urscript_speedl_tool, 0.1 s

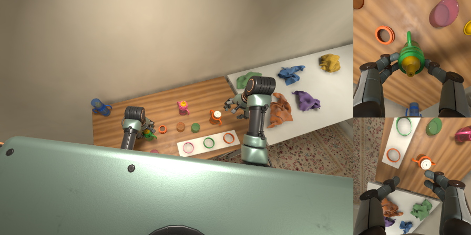R 294 626 322, -1 100 7, -69 -6 72, 51, tips 0 -35 145, 12 33 146, -12 34 146. L -178 763 263, 1 100 0, -56 1 -83, 47, tips 0 32 145, 12 -33 146, -12 -32 146. Base. Camera 874, 0 91 42, 100 0 0

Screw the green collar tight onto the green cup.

speedl(in_tool([0.000, 0.000, 0.000, 0.00, 0.00, 0.00]), a=5) # right
rq_move(151) # right
set_thumb([0.000, 0.000, 0.000]) # right
set_index([0.000, 0.000, 0.000]) # right
set_middle([0.000, 0.000, 0.000]) # right
speedl(in_tool([-0.003, 0.001, 0.001, -0.02, 0.01, 2.18]), a=5) # left
rq_move(189) # left
set_thumb([0.000, 0.000, 0.000]) # left
set_index([0.000, 0.000, 0.000]) # left
set_middle([0.000, 0.000, 0.000]) # left
set_base([0.000, 0.000, 0.00])
